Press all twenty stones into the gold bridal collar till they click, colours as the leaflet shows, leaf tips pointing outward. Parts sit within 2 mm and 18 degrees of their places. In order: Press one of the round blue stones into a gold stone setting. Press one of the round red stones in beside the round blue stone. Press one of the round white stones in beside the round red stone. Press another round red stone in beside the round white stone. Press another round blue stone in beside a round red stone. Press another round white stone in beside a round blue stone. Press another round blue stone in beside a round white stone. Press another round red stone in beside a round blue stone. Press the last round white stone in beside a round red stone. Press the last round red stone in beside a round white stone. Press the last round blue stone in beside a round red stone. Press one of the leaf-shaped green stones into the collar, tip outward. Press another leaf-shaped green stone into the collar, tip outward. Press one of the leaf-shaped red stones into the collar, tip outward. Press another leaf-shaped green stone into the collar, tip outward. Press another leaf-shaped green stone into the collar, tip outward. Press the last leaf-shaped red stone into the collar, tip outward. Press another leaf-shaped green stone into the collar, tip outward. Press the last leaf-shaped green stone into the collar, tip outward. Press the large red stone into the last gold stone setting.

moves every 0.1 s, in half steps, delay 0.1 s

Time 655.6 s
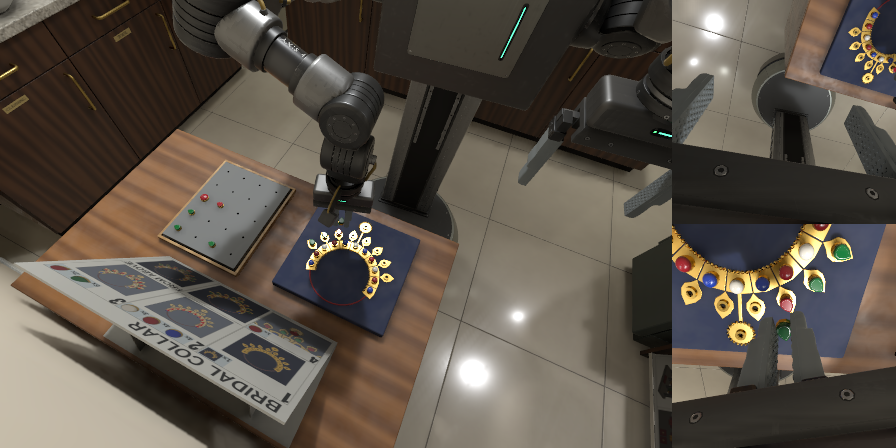C559 R509652341500600500402500518013e460557370 L574577307500600500407500538110e631502334

R529522494499516498500
R511512498
R503504501
hold
hold
hold
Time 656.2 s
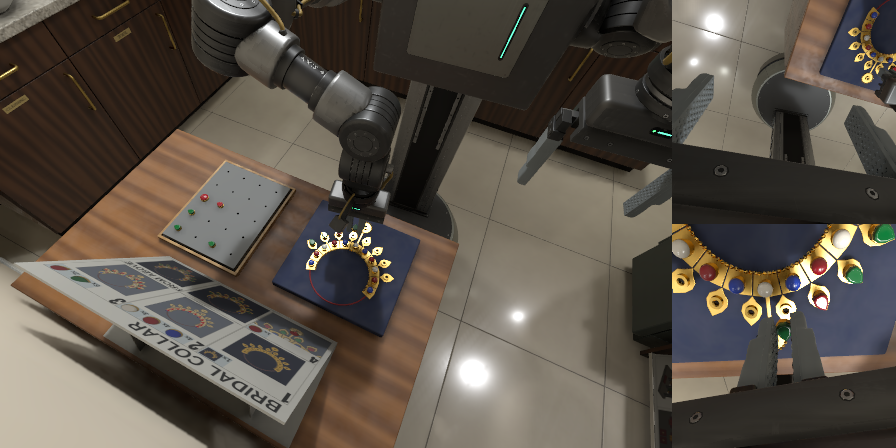C559 R515656340500600500404500528013e466561365 L573577307500600500407500538110e631502334

R498514501
R497526502
R498530501
R500522500
R500518500
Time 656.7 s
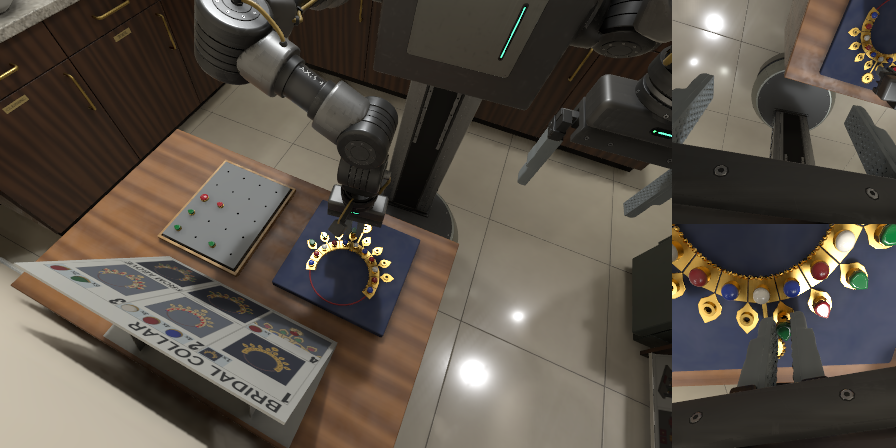C559 R515660340500600500404500528013e466564365 L573577307500600500407500538110e631502334

R500518500
R500518500
R500516500
R500518500
R500514500
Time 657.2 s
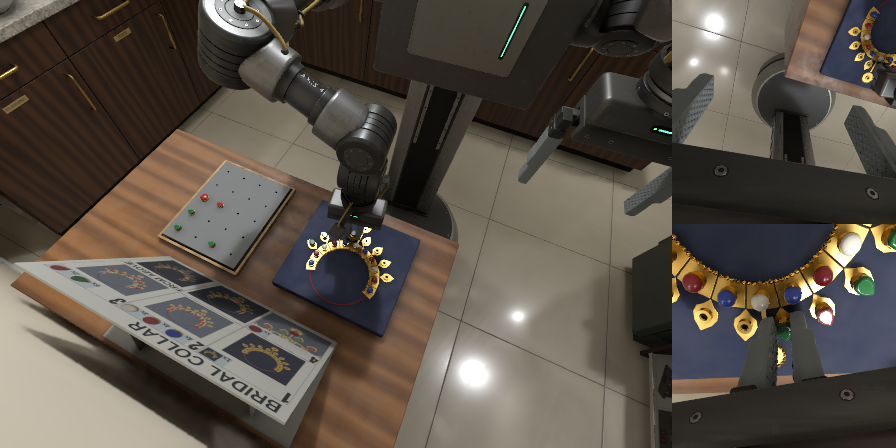C559 R515663340500600500404500528012e466567365 L574577307500600500407500538110e631502334

R500506500
R500498500
R500496500
hold
hold
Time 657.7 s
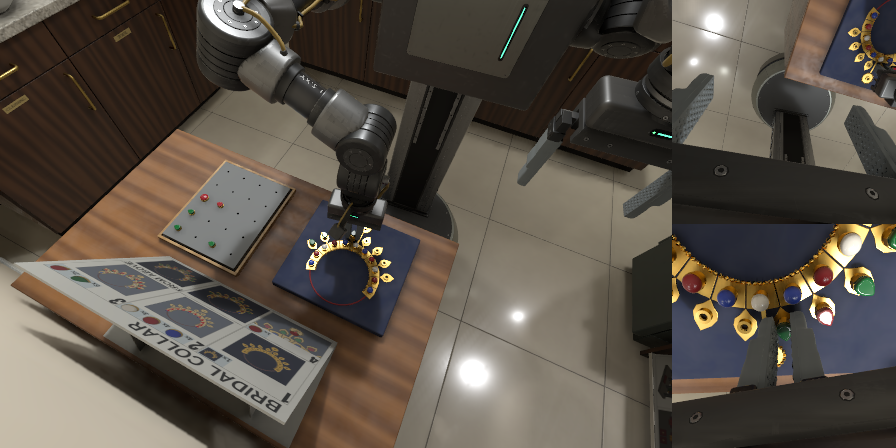C559 R515663340501600500404500528012e466567365 L573577306500600500407500538110e631502334

R500494500501500502510
R500494500501500502508
hold
hold
hold
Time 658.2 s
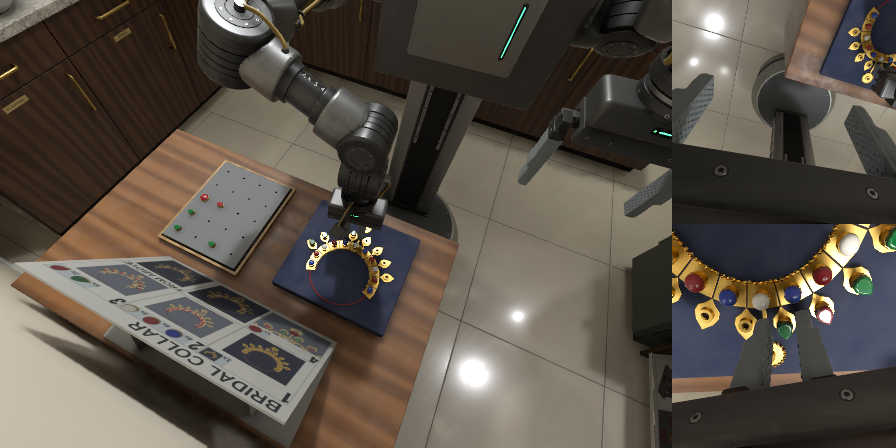C559 R515662340500600500404500528020e467566365 L573577307500600500407500538110e631502334

R499492503
R497480502500498500500
R483464499500492500500
R462456496500482500506
R430462494500470500500
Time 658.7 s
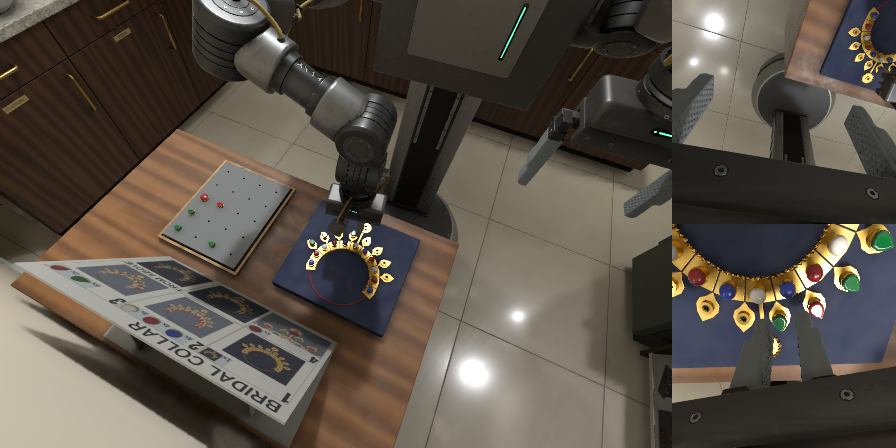C559 R512657340500600500403500524020e465563366 L574577307500600500407500538110e631502334

R406474493500458500500e442466543
R391484493500450500500e438474548
R390490491500444500500e443480548
R391496493500442500500e451486545
R389498492500438500500e457486544
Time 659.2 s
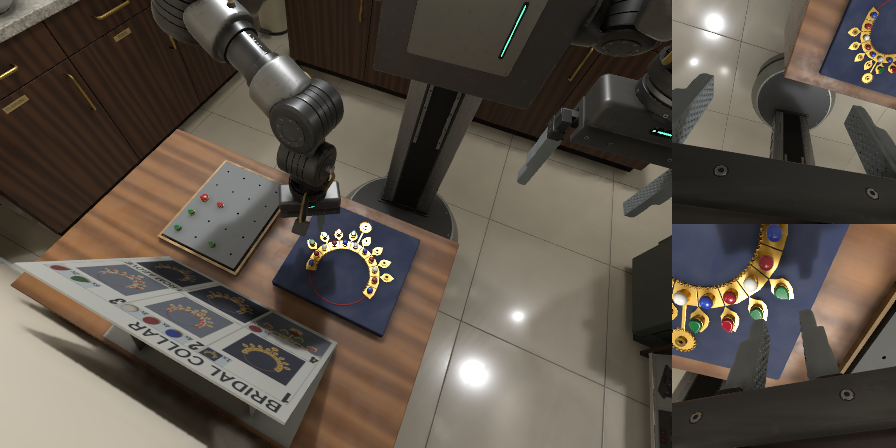C559 R489652338500600500401500484026e452556376 L573577307500600500407500538110e631502334

R390498491500436500500e463488540
R389500492500436500500e467488537
R389500492500438500500e471494533
R389502492500440500500e471510530
R390506491500442500500e474518526
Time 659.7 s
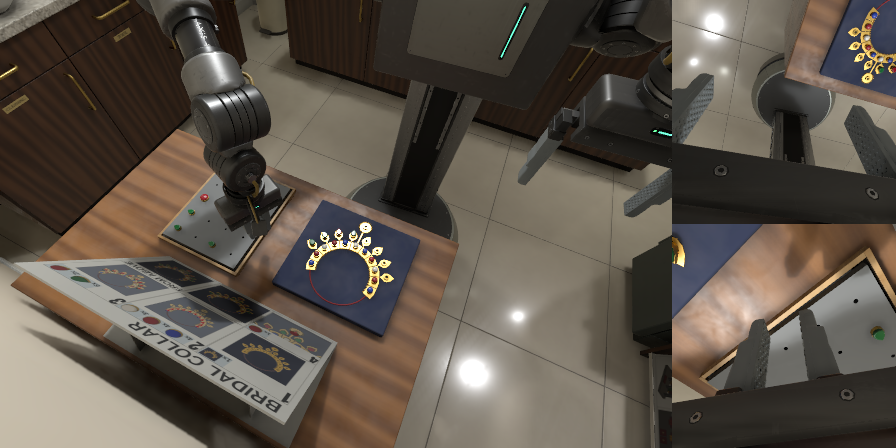C559 R461652336500600500423500436026e443553386 L573577307500600500407500538110e631502334

R393512492500446500500e480526517
R406518493500456500500e486524511
R423522494498466501500e492530503
R452522495498478501500e496526500
R475520497499488503500e497524499
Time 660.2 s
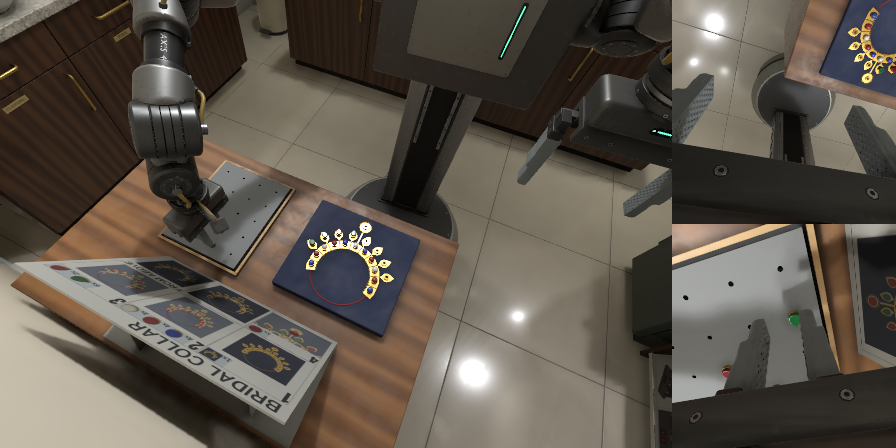C559 R438656334501600500452500412026e438559390 L573577307500600500407500538110e631502334

R491512501
R498504501500498500500
R500500500
R500500500500500500500
hold
R500508500
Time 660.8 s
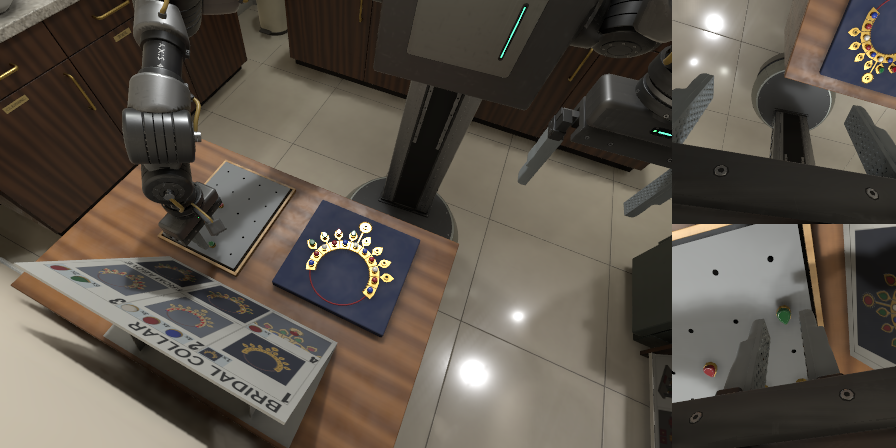C559 R436658334500600500456500410026e438562390 L573577307500600500407500538110e631502334

R501520502
R501530502
R501530502
R500522500
R500514500
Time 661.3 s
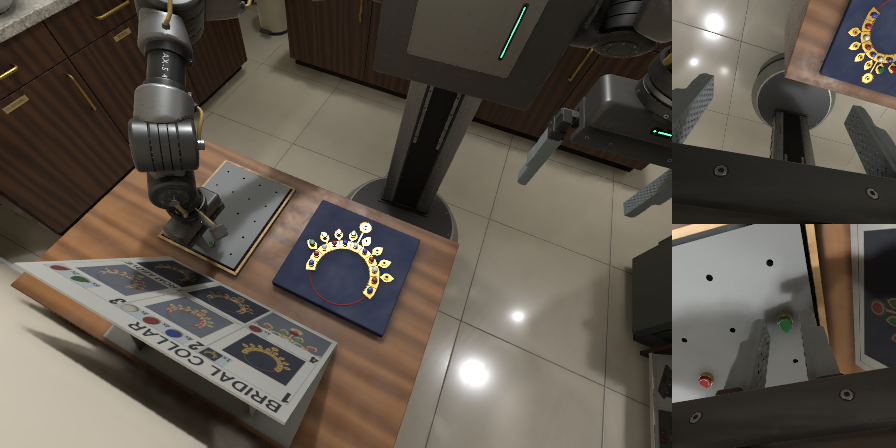C559 R436663334500600500456500410026e438565389 L573577307500600500407500538110e631502334

R500508500500500500474
hold
hold
hold
R500494500
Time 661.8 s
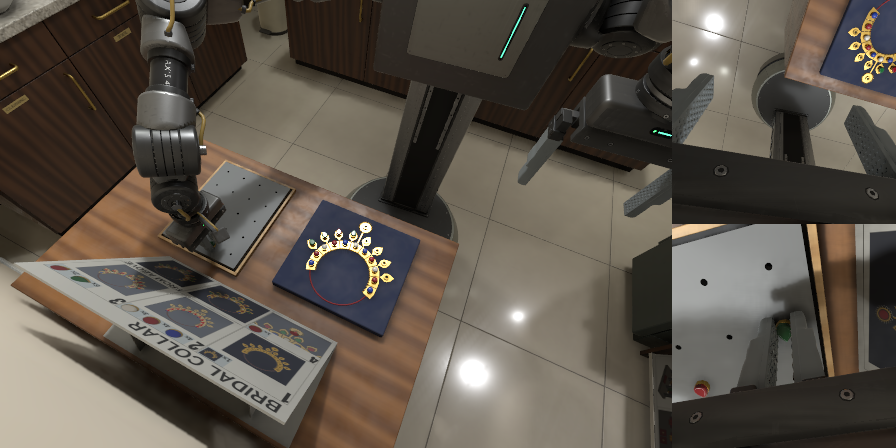C559 R436665334500600500456500410013e438567388 L573577307500600500407500538110e631502334

R500484500
R506468501500504500500
R517450501500514500500
R542442502500526500500
R572446502500540500500
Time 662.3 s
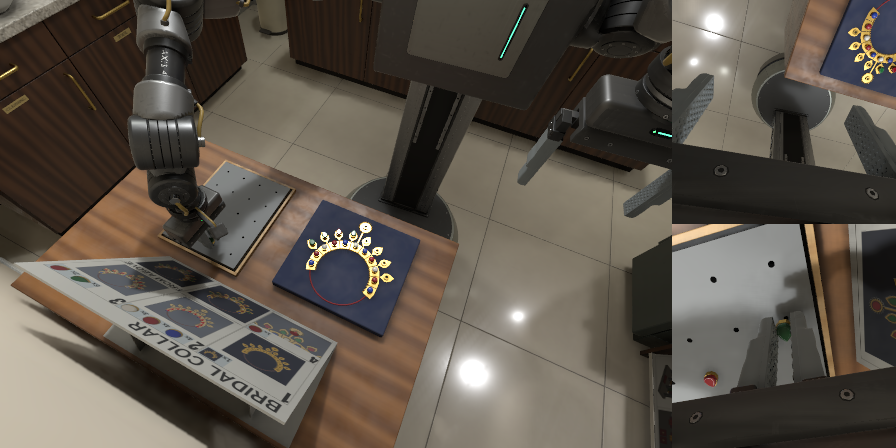C559 R437659334500600500452500412012e438563390 L573577307500600500407500538110e631502334

R595462504500550500500
R605474502500556500500
R610484502502562499500e525484472
R610492502502566499500e531484466
R608496503500568500500e535494462
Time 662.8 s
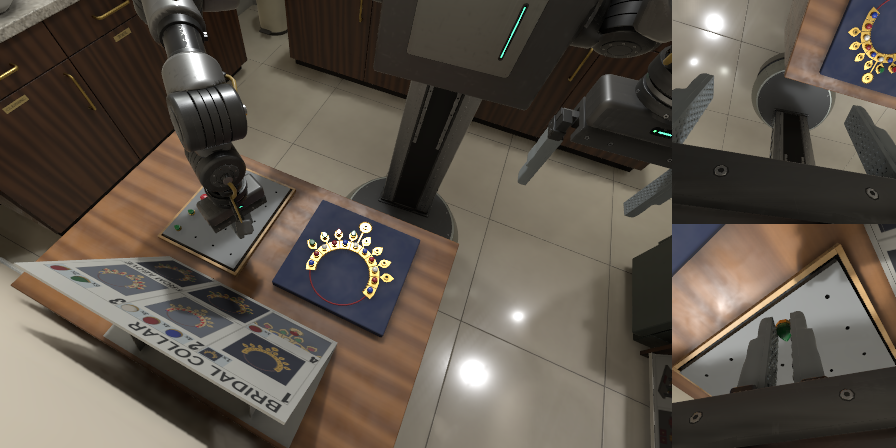C559 R459650335500600500420500440012e440559388 L573577307500600500407500538110e631502334

R608500503500570500500e538492462
R608500503500570500500e543492459
R608500503500570500500e548498456
R610498502499568498500e556494453
R611502504500566500500e562494452
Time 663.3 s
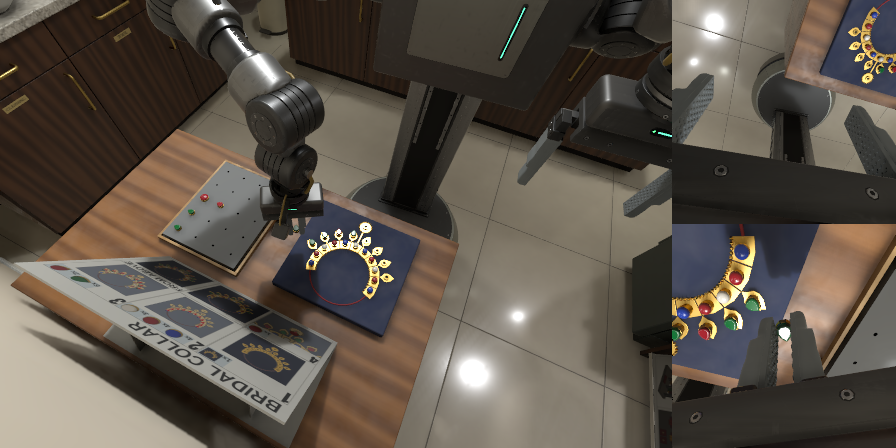C559 R486650335499600500400499495012e450557378 L573577307500600500407500538110e631502334

R609506505500562500500e566504451
R611508504500560500500e569506452
R600514501499552498500e572500457
R585520501501542497500
R563522503502530499500
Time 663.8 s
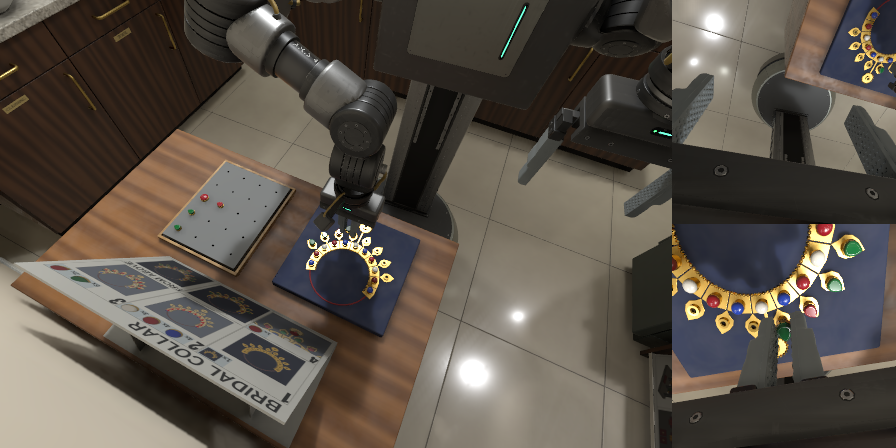C559 R513651336500600500411500545012e467557366 L573577307500600500407500538110e631502334

R537522503500518500500
R515518502500510500500
hold
hold
hold
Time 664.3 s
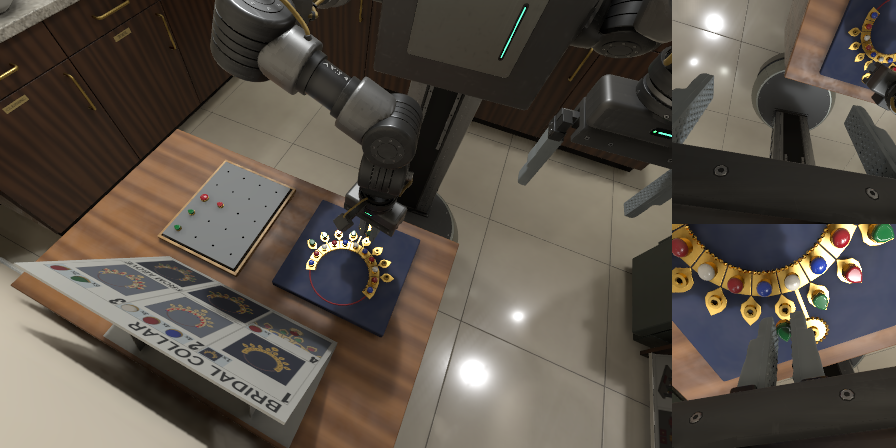C559 R522656336500600501419500559012e474561362 L573577307500600500407500538110e631502334

hold
R499512498
R499524498
R499528498
R500522500
R500518500
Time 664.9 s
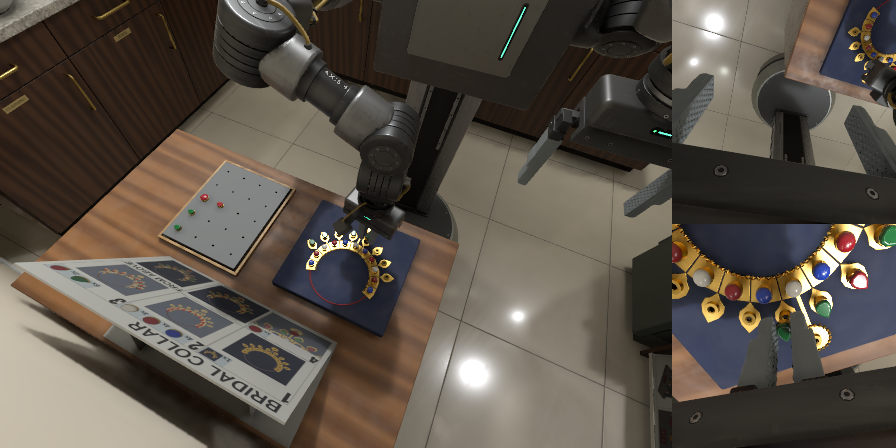C559 R522660336500600501419500559012e474563361 L573577307500600500407500538110e631502334

R500518500498500501500
R500518500
R500518500
hold
hold
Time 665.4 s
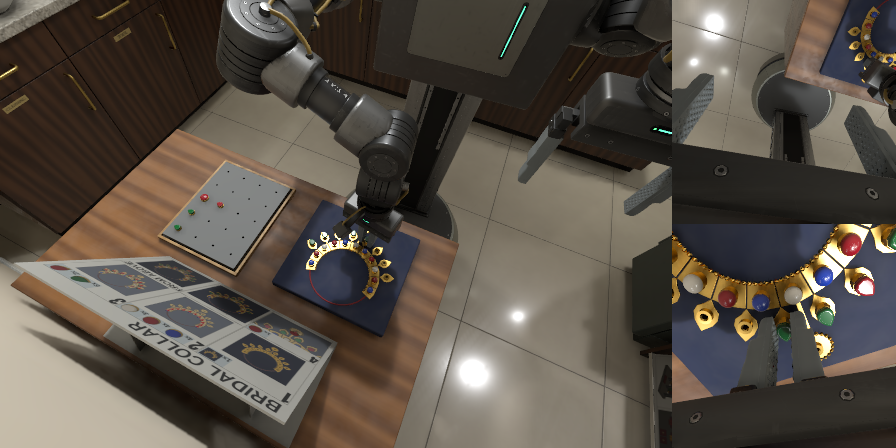C559 R522663336500600500419500559012e474566361 L573577307500600500407500538110e631502334

R501504497
R501496497
R501494497
hold
hold
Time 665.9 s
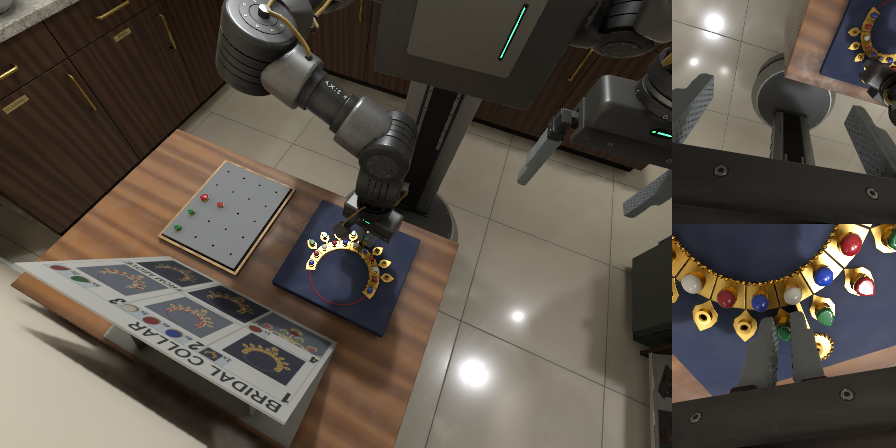C559 R522663336500600500419500559012e474566361 L573577307500600500407500538110e631502334

R501494497500500500510
R501494497500500500508
hold
hold
R501498502
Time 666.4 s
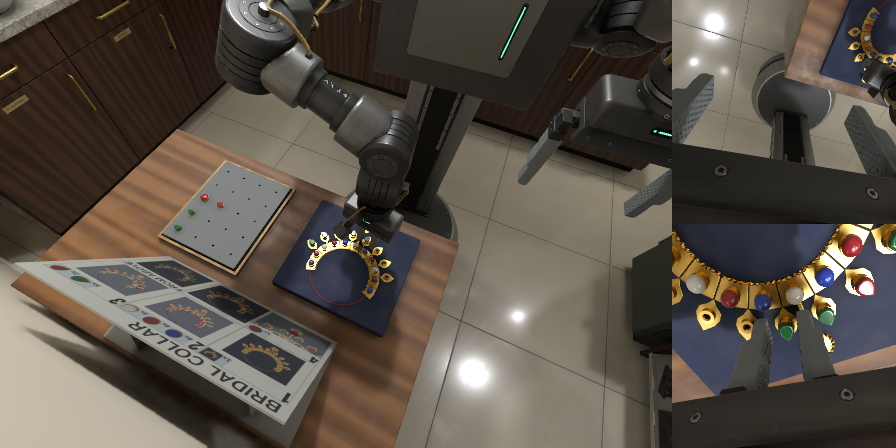C559 R522662336500600500419500559020e474565361 L573577307500600500407500538110e631502334

R500490500
R497478502
R483464506500490500500
R463456512500480500506
R432462519500466500500
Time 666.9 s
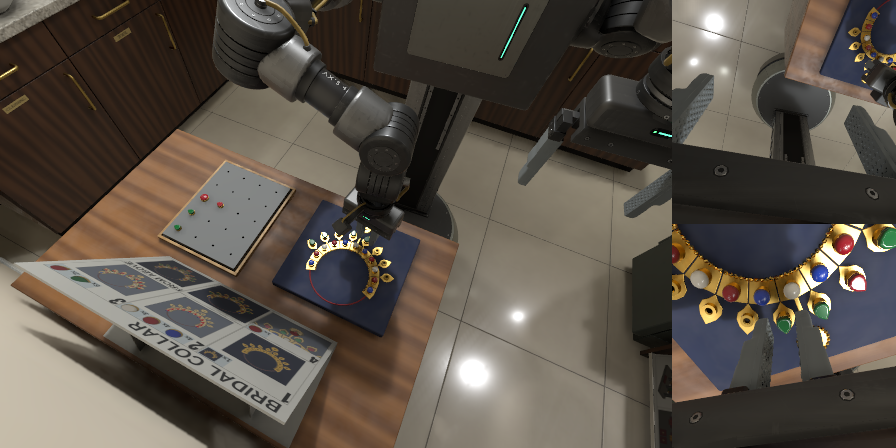C559 R521658336500600500418500557020e473562362 L574577306500600500407500538110e631502334

R408474527500456500500e424462548
R394484531500446500500e416470558
R393490529500440500500e422472561
R394496531502436499500
R394496531502434499500
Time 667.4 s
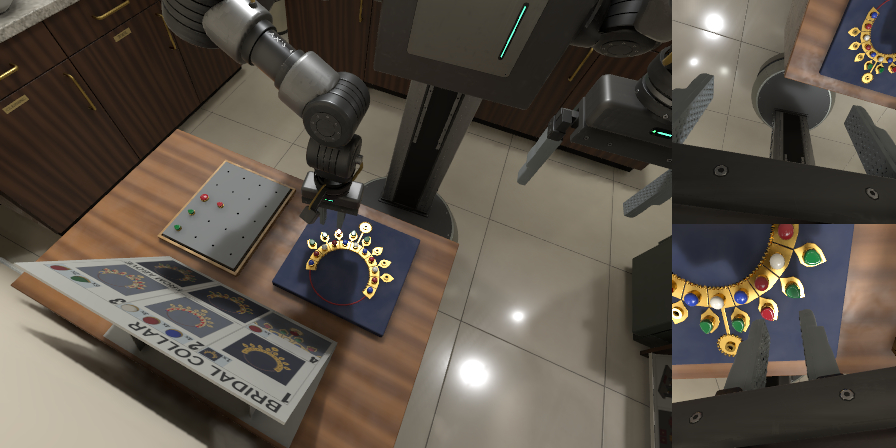C559 R499652342500600499402500521026e456554374 L573577307500600500407500538110e631502334

R394498531500432500500
R394500531500430500500
R394500531500430500500
R393500529500430500500
R393502529501432502500e449506570
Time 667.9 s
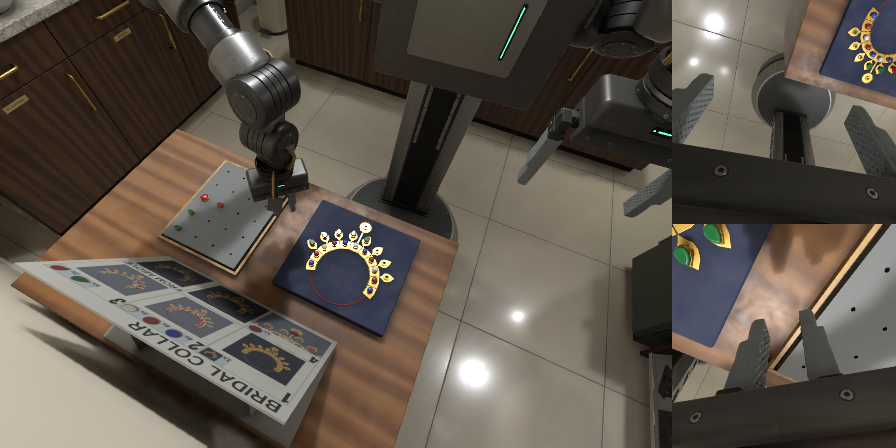C559 R473652350501600500407500464026e439552391 L573577307500600500407500538110e631502334

R394502531501434502500e454510569
R393508532500438500500e455522571
R396512530500444500500e462524564
R410518526500454500500
R427520520501464502500
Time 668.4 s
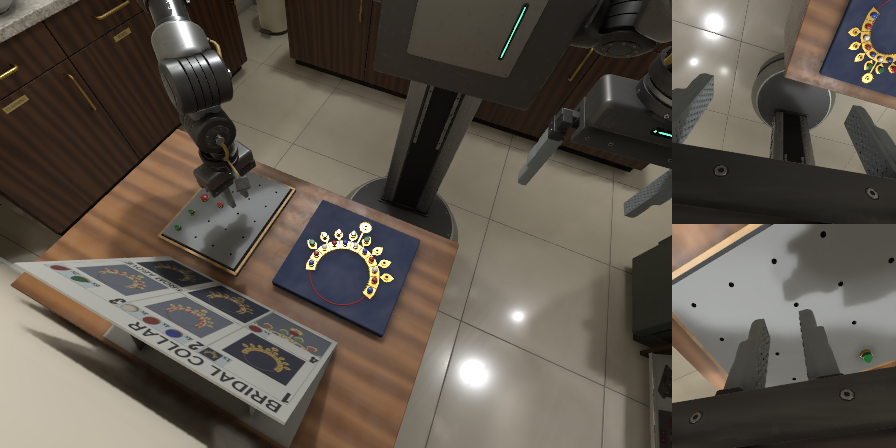C559 R447653357501600500439500421026e428555408 L573577307500600500407500538110e631502334

R452522514501476502500
R476520508498486501500e494520509
R492512503498492501500e494516509
hold
hold
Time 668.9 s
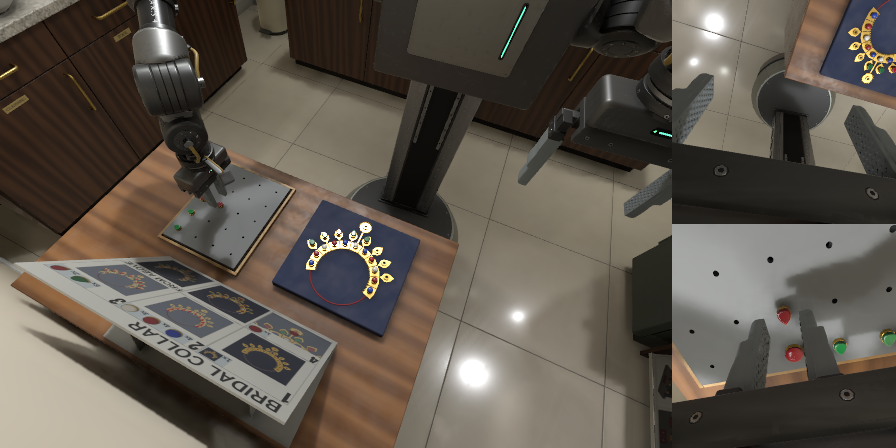C559 R436658361500600500456500410026e425559413 L573577307500600500407500538110e631502334

hold
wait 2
R501514502
R501528502
R501534502
R500528500
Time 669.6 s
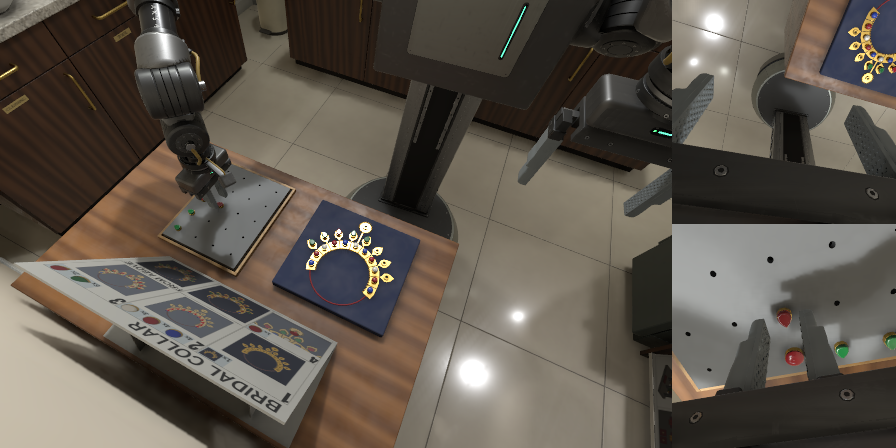C559 R436660361500600500456500410026e425561413 L573577307500600500407500538110e631502334

R500518500
R501510502500500500474
R501504502
hold
hold
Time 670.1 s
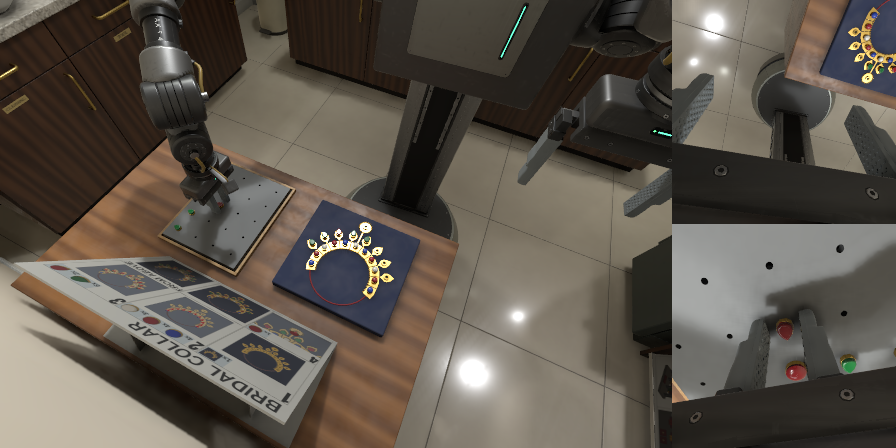C559 R436665361500600500456500410021e425564412 L573577307500600500407500538110e631502334

hold
hold
R500498500
R500490500
R502476499500502500500
R512456497500512500500
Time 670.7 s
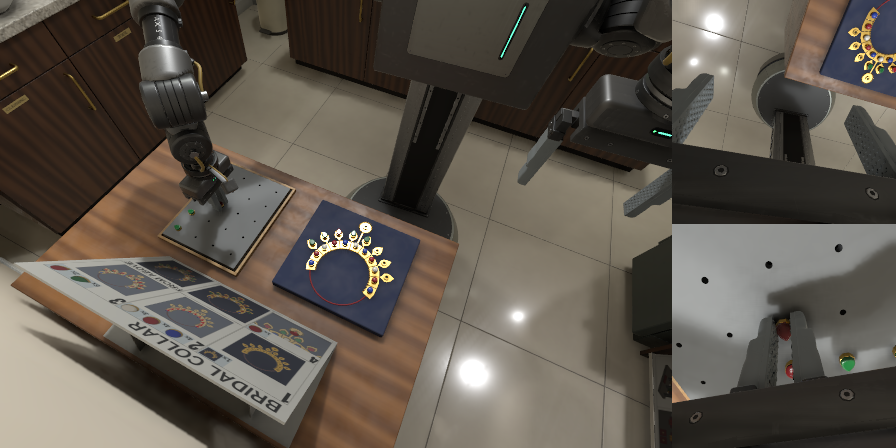C559 R436664361500600500456500410012e425563412 L573577307500600500407500538110e631502334

R528444492500522500500
R557444481500538500500
R583454471502548499500
R600470468502558499500e529482444
R605482465500564500500
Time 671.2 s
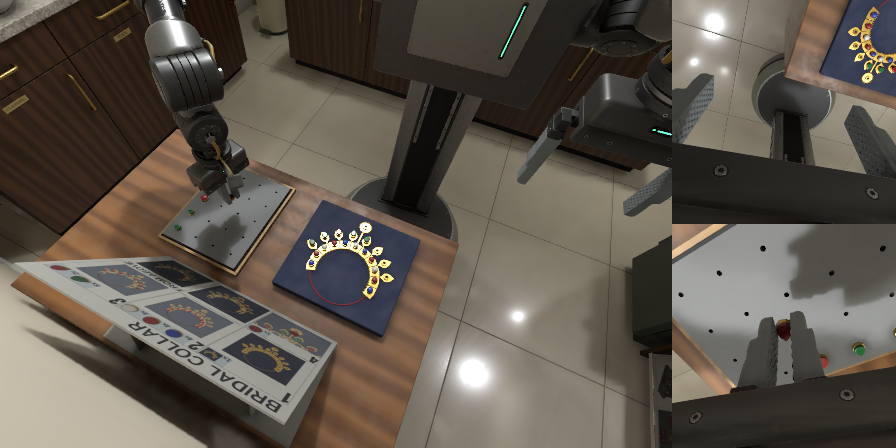C559 R448652357500600500433500426012e427558409 L573577307500600500407500538110e631502334

R605490465500568500500
R605494467500570500500
R600498468500570500500
R596500468500570500500e553494431
R596500468500570500500e561484431
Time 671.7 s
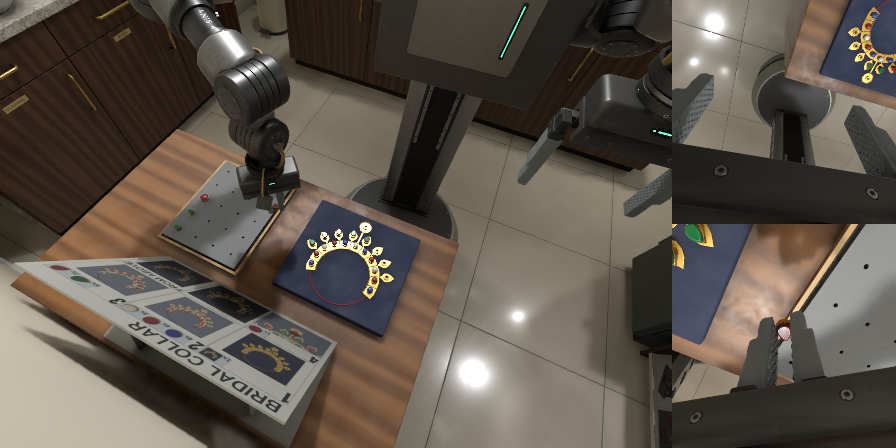C559 R474650348500600500403500476012e437557392 L573577307500600500407500538110e631502334

R597498467500572500500e564486433
R599498469500572500500
R600500468499572498500
R602502467499570498500e579494438
R604504466500568500500e587492439
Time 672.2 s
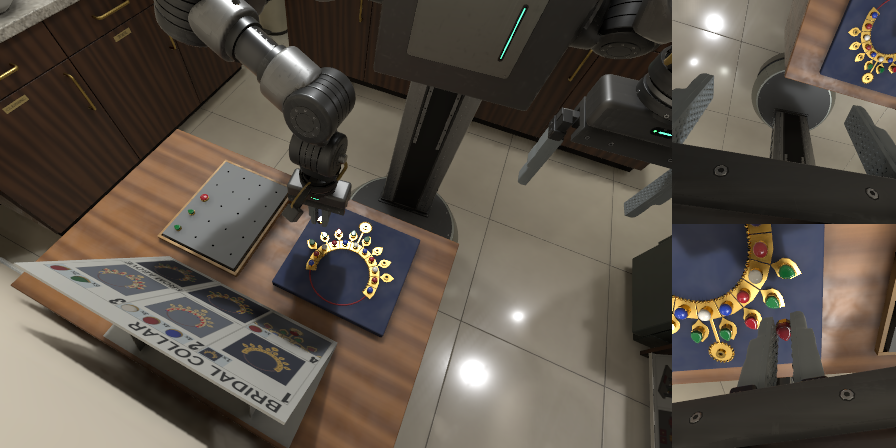C559 R498650340500600500407500536012e453557376 L573577307500600500407500538110e631502334

R605506465500564500500e589504442
R604510466500560500500
R591516469498550501500
R574520475498540501500
R550524485499526498500
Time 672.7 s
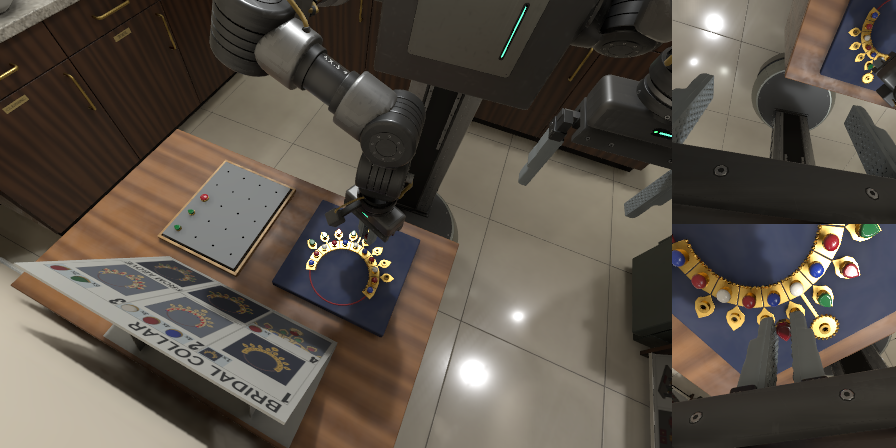C559 R523652332500600500436499577012e474559362 L574577306500600500407500538110e631502334

R526522493499516498500
hold
R502504499
hold
R500500500
hold
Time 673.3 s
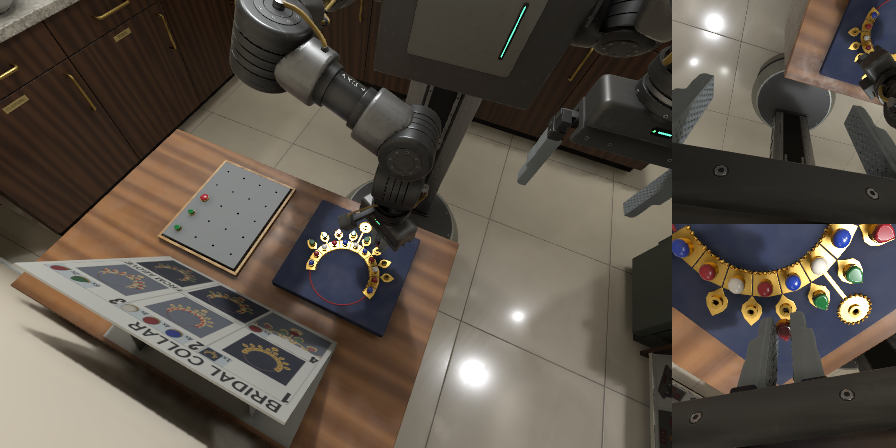C559 R528656330500600500444500583012e480563359 L573577307500600500407500538110e631502334

R498506501
R499520503
R499528503
R499526503
R500520500
R500518500
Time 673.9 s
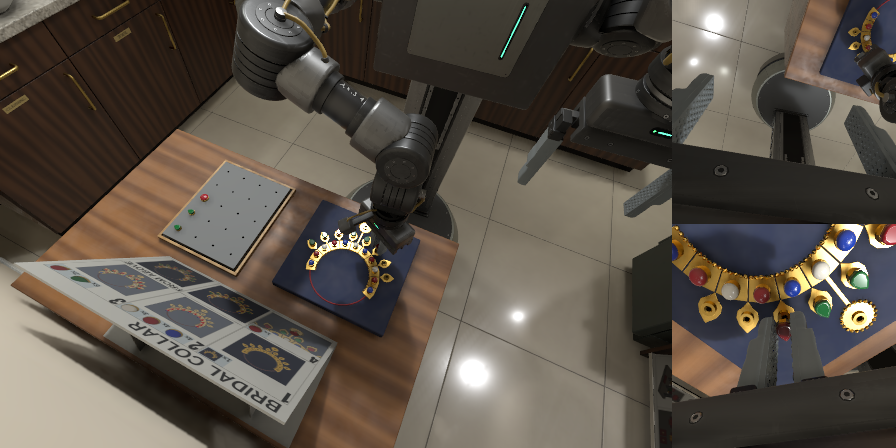C559 R528660330500600500444500583012e480566359 L573577307500600500407500538110e631502334

R500518500
R500518500
R500518500
hold
R501510502
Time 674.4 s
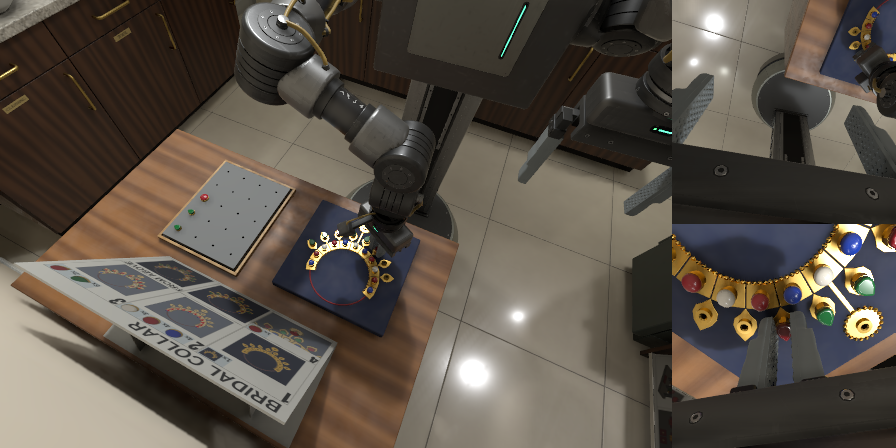C559 R528663330500600500444500583012e480568358 L573577307500600500407500538110e631502334

R501500502
R501496502
R501494502
hold
hold
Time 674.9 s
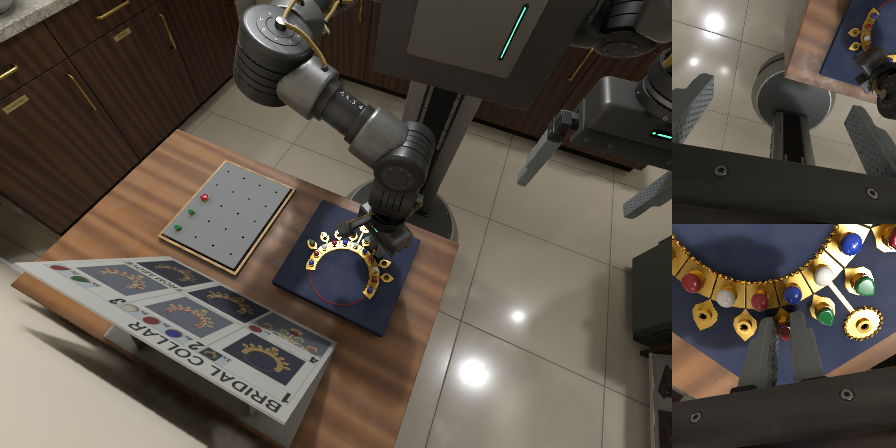C559 R528663330500600500444500583012e480568359 L573577306500600500407500538110e631502334

hold
R501494502500500500510
R501494502500500500508
hold
hold
R500500500
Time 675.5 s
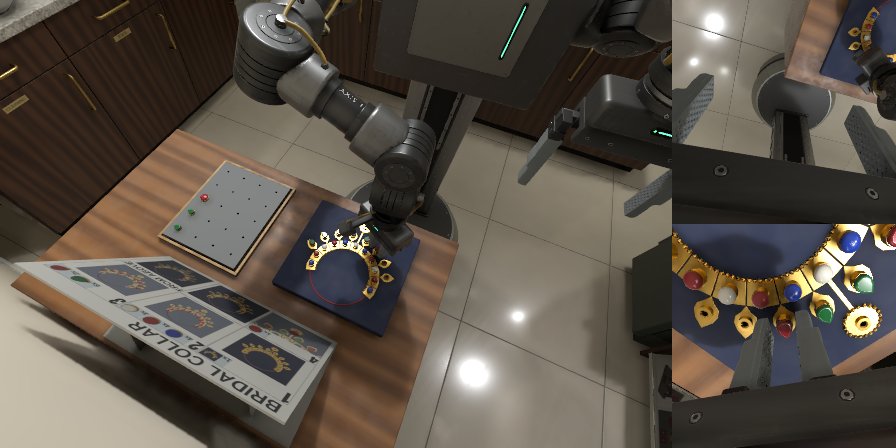C559 R528662330500600500444500583020e480568359 L573577307500600500407500538110e631502334

R499490498
R496478500
R475462506500490500500
R451454512500476500506
R419460518500462500500e434454534
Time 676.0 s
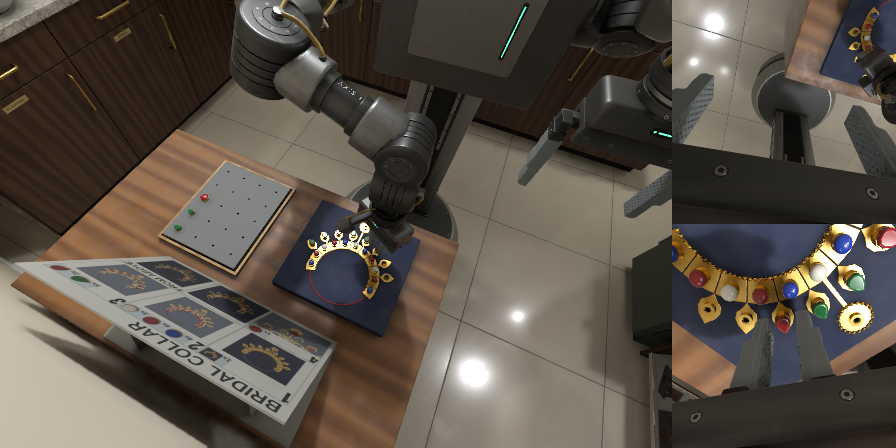C559 R526658331500600500442500582020e478565359 L574577306500600500407500538110e631502334

R399474523500452500500e422460544
R387486526500444500500e417470552
R385492527502440499500
R382496527501434502500
R384498526501432502500
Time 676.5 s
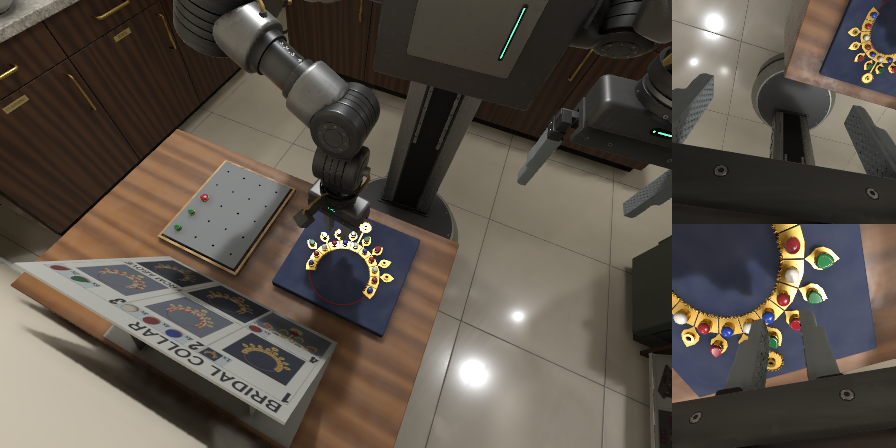C559 R502652336500600500414500551026e459556371 L573577307500600500407500538110e631502334

R384498526500428500500
R385500527500426500500e438486563
R383500528500426500500e443482564
R385500527500426500500
R384500526500426500500e449500565
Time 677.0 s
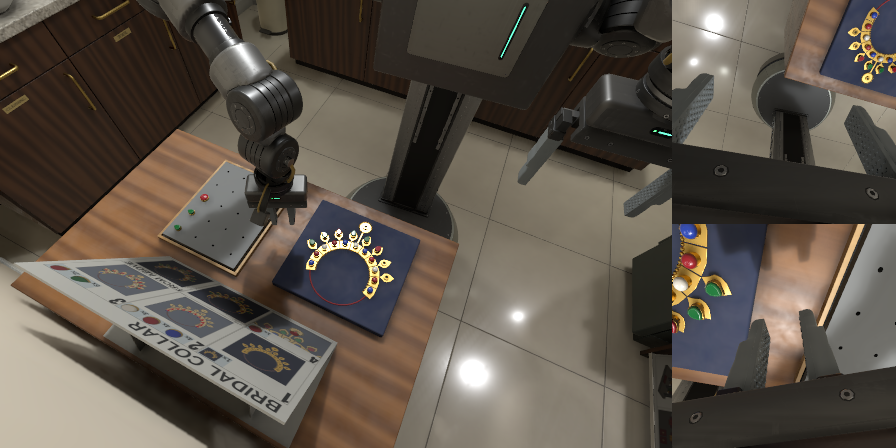C559 R473652343500600500400500492026e442552387 L573577307500600500407500538110e631502334

R384500526500428500500e454510562
R385500527500430500500e457518560
R383502528500432500500e462518557
R385506527500436500500e466524552
R387510526501442502500e473526543
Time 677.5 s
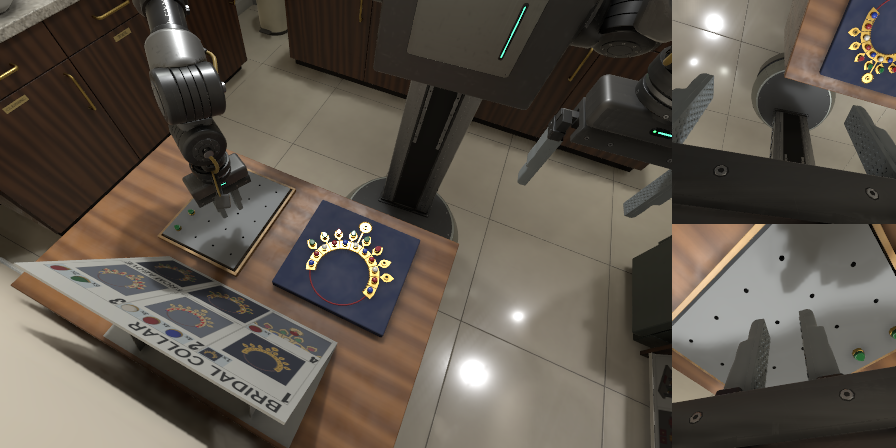C559 R444652349501600500423500436026e431554402 L573577307500600500407500538110e631502334

R398516522499450503500e479524534
R415520518498460501500e487526520
R442524513500472500500e491524513
R469522507500484500500
R489514502
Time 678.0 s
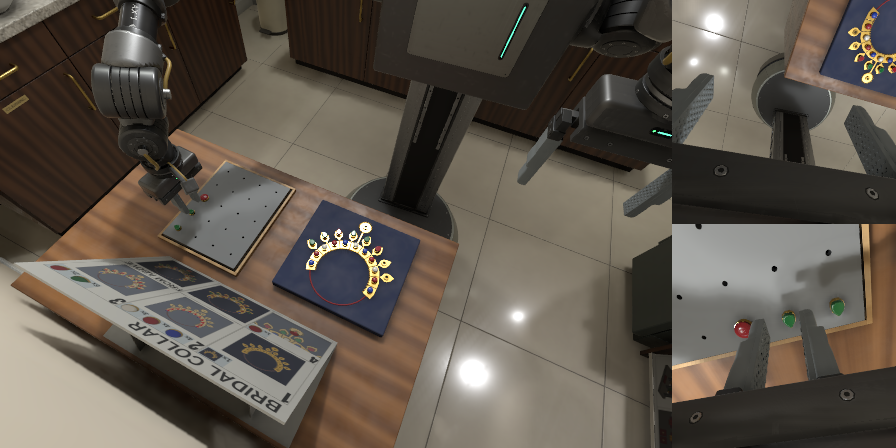C559 R421656355501600500453500412026e426560410 L573577307500600500407500538110e631502334

hold
R500500500
hold
hold
R501514502
R501526502
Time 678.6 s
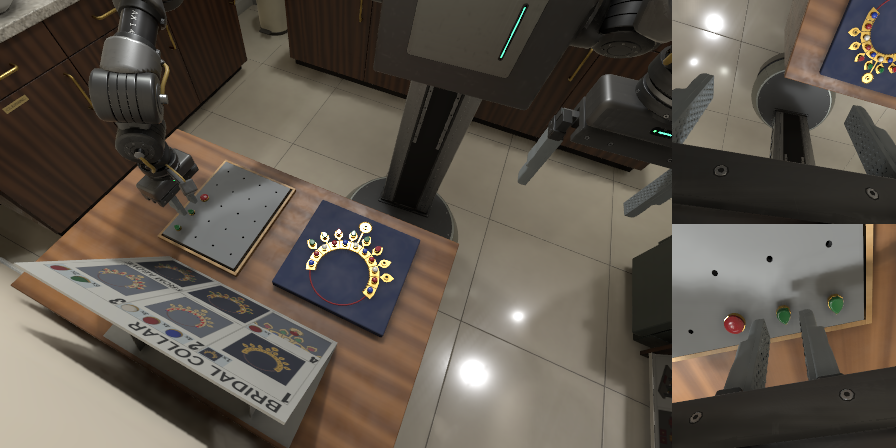C559 R419658355500600500455500411026e426562410 L573577307500600500407500538110e631502334

R499532503
R498528501
R500520500
R502510499500498500474
hold
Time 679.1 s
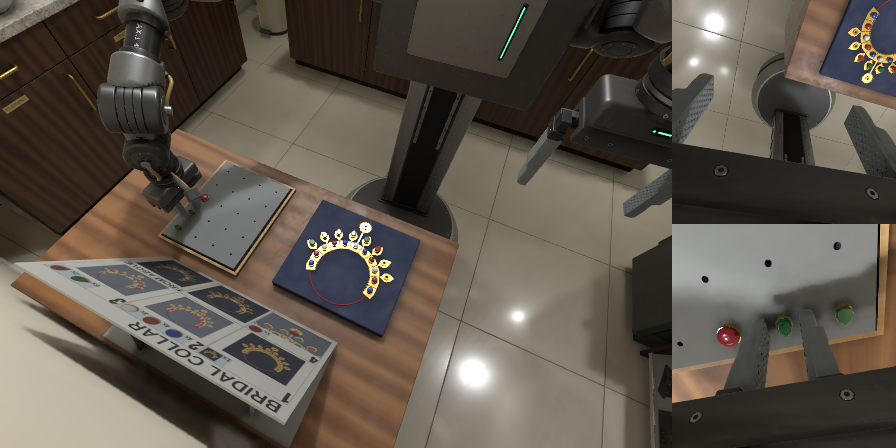C559 R419664355500600500455500411026e426565409 L573577307500600500407500538110e631502334

hold
hold
hold
hold
hold
R500488500
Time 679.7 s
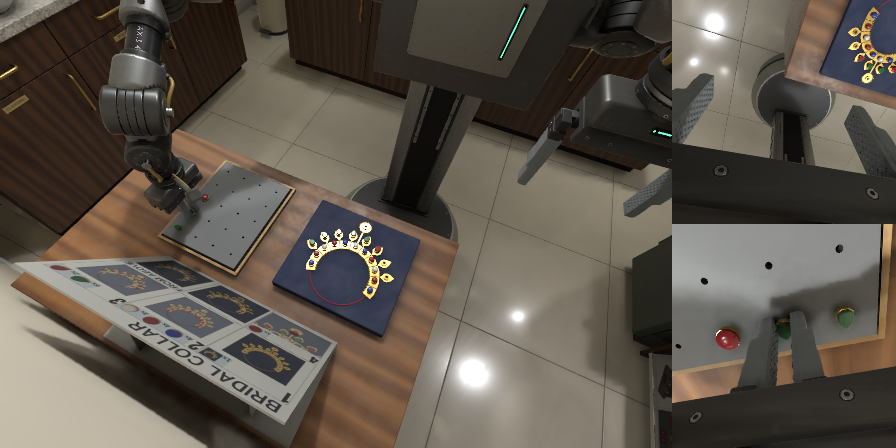C559 R420665355501600500456500410012e426566409 L573577307500600500407500538110e631502334

R503474501500502500500
R517454497500514500500
R534442490500526500500
R565442480501540502500
R592454473501550502500
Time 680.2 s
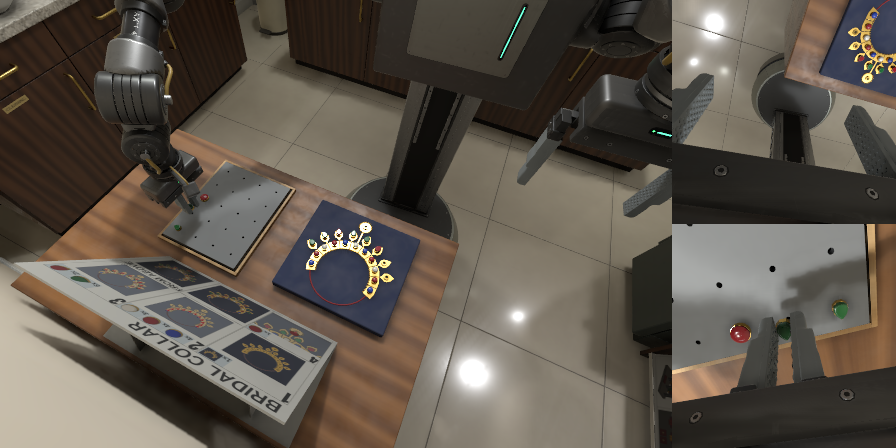C559 R422657355500600500448500414012e426562410 L573577307500600500407500538110e631502334

R608472470500558500500
R614484466500564500500e523494455
R612494468502570499500e531486445
R611496466499574498500e539488438
R610498469499574498500e542494438
